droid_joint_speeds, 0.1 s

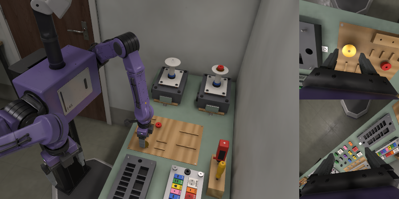R joints 159 79 48 123 64 134 -170, 368 -330 373, 0 0 -100, 29 96 0, 94. L joints 131 -15 12 116 6 -15 33, 400 134 48, 0 0 -100, -21 98 0, 64. Torso joints 781. Base. Camera 814 -606 1092, -35 66 -66, 88 47 1

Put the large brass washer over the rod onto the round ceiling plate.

[0.01, 0.01, 0.00, 0.01, -0.01, 0.02, 0.00, 0.00, -0.18, -0.04, -0.04, -0.09, -0.02, 0.10, -0.03, 0.32, 0.000, 0.000, 0.000, 0.00]
